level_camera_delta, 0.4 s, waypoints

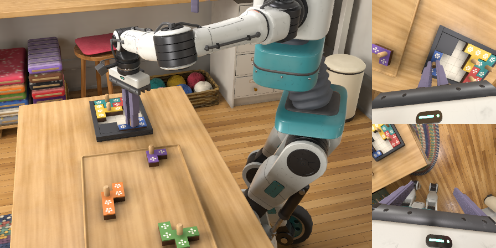R 50 477 1538, 0 100 0, 32 0 95, 128. L -161 726 1189, 0 100 0, -72 0 70, 13. Base. Camera 767, 0 53 85, 100 0 0

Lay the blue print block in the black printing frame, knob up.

L500498500500500500515 B500500500
